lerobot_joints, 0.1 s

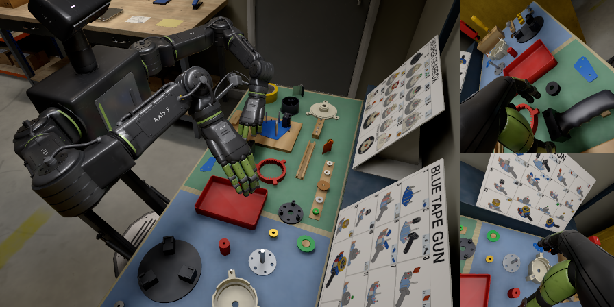R joints 110 27 -89 102 72 -102 96, 505 -99 271, 0 -1 -100, 90 -43 0, 96, tips 15 -12 123, 21 106 124, 4 106 125, -13 107 122, -28 104 102. L joints 87 65 -94 108 117 -60 -56, 410 213 97, 0 0 -100, -3 100 0, 73, tips 14 -2 124, 24 -91 125, 7 -91 125, -10 -40 66, -21 -39 59. Torso joints 435. Base. Camera 713 -524 799, -33 63 -70, 92 40 -7
{"right_j1.pos": 109.7, "right_j2.pos": 27.0, "right_j3.pos": -89.2, "right_j4.pos": 102.2, "right_j5.pos": 72.2, "right_j6.pos": -101.8, "right_j7.pos": 95.9, "right_grip.pos": 100, "right_thumb_x.pos": 15.0, "right_thumb_y.pos": -12.1, "right_thumb_z.pos": 123.1, "right_index_x.pos": 21.1, "right_index_y.pos": 105.7, "right_index_z.pos": 124.2, "right_middle_x.pos": 4.0, "right_middle_y.pos": 106.4, "right_middle_z.pos": 125.3, "right_ring_x.pos": -12.5, "right_ring_y.pos": 106.8, "right_ring_z.pos": 121.6, "right_little_x.pos": -28.1, "right_little_y.pos": 104.4, "right_little_z.pos": 102.2, "left_j1.pos": 87.5, "left_j2.pos": 65.3, "left_j3.pos": -94.3, "left_j4.pos": 107.6, "left_j5.pos": 116.9, "left_j6.pos": -59.8, "left_j7.pos": -55.6, "left_grip.pos": 76, "left_thumb_x.pos": 14.5, "left_thumb_y.pos": -2.5, "left_thumb_z.pos": 124.1, "left_index_x.pos": 23.9, "left_index_y.pos": -90.9, "left_index_z.pos": 125.3, "left_middle_x.pos": 6.8, "left_middle_y.pos": -90.9, "left_middle_z.pos": 125.0, "left_ring_x.pos": -9.8, "left_ring_y.pos": -40.1, "left_ring_z.pos": 66.1, "left_little_x.pos": -21.1, "left_little_y.pos": -39.3, "left_little_z.pos": 59.1, "t1.pos": 435.1, "forward.pos": 0.0, "left.pos": 0.0, "turn_left.pos": 0.0}

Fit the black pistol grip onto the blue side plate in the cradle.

{"right_j1.pos": 109.6, "right_j2.pos": 27.0, "right_j3.pos": -89.2, "right_j4.pos": 102.4, "right_j5.pos": 72.2, "right_j6.pos": -101.8, "right_j7.pos": 96.0, "right_grip.pos": 100, "right_thumb_x.pos": 14.9, "right_thumb_y.pos": -12.0, "right_thumb_z.pos": 123.1, "right_index_x.pos": 21.1, "right_index_y.pos": 105.6, "right_index_z.pos": 124.3, "right_middle_x.pos": 3.9, "right_middle_y.pos": 106.3, "right_middle_z.pos": 125.3, "right_ring_x.pos": -12.6, "right_ring_y.pos": 106.7, "right_ring_z.pos": 121.6, "right_little_x.pos": -28.2, "right_little_y.pos": 104.3, "right_little_z.pos": 102.2, "left_j1.pos": 86.9, "left_j2.pos": 64.3, "left_j3.pos": -97.2, "left_j4.pos": 106.1, "left_j5.pos": 117.7, "left_j6.pos": -58.2, "left_j7.pos": -59.8, "left_grip.pos": 76, "left_thumb_x.pos": 14.5, "left_thumb_y.pos": -2.6, "left_thumb_z.pos": 124.1, "left_index_x.pos": 23.9, "left_index_y.pos": -91.7, "left_index_z.pos": 125.2, "left_middle_x.pos": 6.7, "left_middle_y.pos": -91.1, "left_middle_z.pos": 125.0, "left_ring_x.pos": -9.9, "left_ring_y.pos": -40.1, "left_ring_z.pos": 65.5, "left_little_x.pos": -20.8, "left_little_y.pos": -39.3, "left_little_z.pos": 59.1, "t1.pos": 435.8, "forward.pos": 0.0, "left.pos": 0.0, "turn_left.pos": 0.0}
